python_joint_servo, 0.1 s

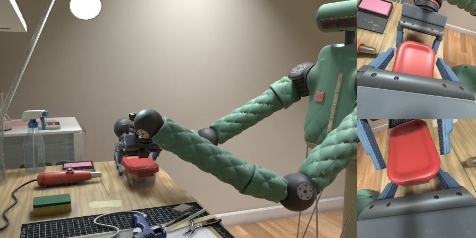R joints 53 19 -40 72 -89 77 -59, 949 -11 23, 0 82 -57, 100 0 0, 96. L joints 51 8 -20 74 68 -97 124, 950 12 72, 0 -73 -68, -100 0 0, 110. Torso joints 526. Camera 1236 1237 395, -33 -93 -15, -94 33 0
right.servo_j([0.933, 0.335, -0.692, 1.257, -1.560, 1.344, -1.022])
right.gripper.move(0.096)
left.servo_j([0.890, 0.134, -0.352, 1.288, 1.180, -1.690, 2.165])
left.gripper.move(0.110)
torso.move(0.526)

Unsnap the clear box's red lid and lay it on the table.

right.servo_j([0.933, 0.327, -0.697, 1.248, -1.562, 1.340, -1.029])
left.servo_j([0.882, 0.127, -0.357, 1.284, 1.172, -1.678, 2.162])
